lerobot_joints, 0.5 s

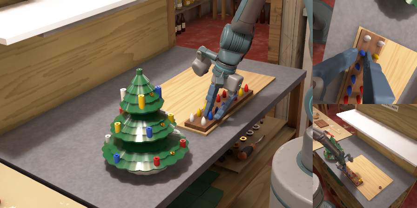R joints 3 15 137 40 23 32, 434 38 41, 19 24 -95, 92 29 25, 20. Torso joints 163. Camera -447 891 690, 72 -53 -45, -61 -79 -6
{"j1.pos": 3.5, "j2.pos": 15.0, "j3.pos": 136.7, "j4.pos": 40.0, "j5.pos": 22.9, "j6.pos": 31.5, "grip.pos": 22, "t1.pos": 162.5}

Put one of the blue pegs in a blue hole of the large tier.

{"j1.pos": 3.5, "j2.pos": 15.2, "j3.pos": 137.0, "j4.pos": 40.6, "j5.pos": 22.7, "j6.pos": 30.8, "grip.pos": 9, "t1.pos": 162.6}
